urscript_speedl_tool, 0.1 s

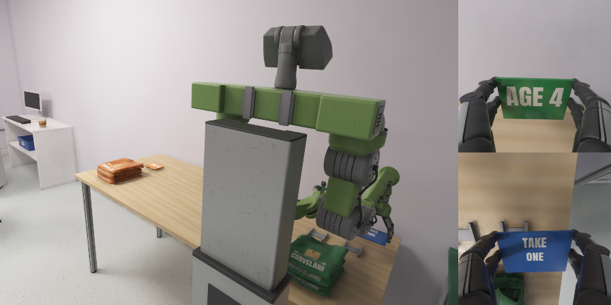R 657 624 1028, 0 100 -1, 79 0 -61, 113, tips 19 -65 148, 18 65 148, -18 65 149, -18 -65 148. L 530 553 1234, 61 10 79, 79 0 -61, 113, tips 19 65 148, 18 -65 148, -18 -65 148, -18 64 148. Base. Camera 733, 2 29 96, 100 -6 0

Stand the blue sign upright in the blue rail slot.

speedl(in_tool([0.001, 0.011, 0.003, 0.00, 0.00, 0.00]), a=5) # right
rq_move(56) # right
set_thumb([0.000, 0.000, 0.000]) # right
set_index([0.000, 0.000, 0.000]) # right
set_middle([0.000, 0.000, 0.000]) # right
set_ring([0.000, 0.000, 0.000]) # right
speedl(in_tool([0.001, 0.014, 0.001, 0.00, 0.00, 0.00]), a=5) # left
rq_move(56) # left
set_thumb([0.000, 0.000, 0.000]) # left
set_index([0.000, 0.000, 0.000]) # left
set_middle([0.000, 0.000, 0.000]) # left
set_ring([0.000, 0.000, 0.000]) # left
set_base([0.000, 0.041, 0.00])
